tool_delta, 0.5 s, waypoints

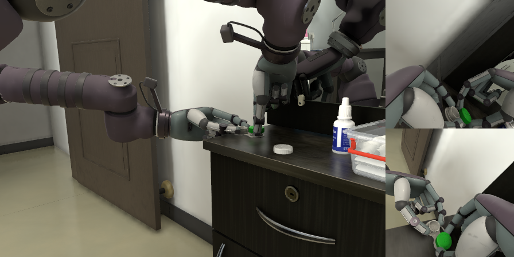R 121 147 671, -13 99 3, 14 -1 99, 12, tips 16 22 139, 16 61 140, 7 37 66, -9 36 58, -23 36 52. L 88 154 695, 79 12 -60, -61 0 -79, 10, tips 15 -23 140, 14 -60 141, 7 -35 77, -9 -33 68, -22 -33 61. Camera 789, -1 21 98, 100 4 0

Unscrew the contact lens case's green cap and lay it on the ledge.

R500500495501500488488t500513497i501487495m500500500r500500500l500500500 L500500500500500500497t500498500i500502499m500500500r500500499l500500500
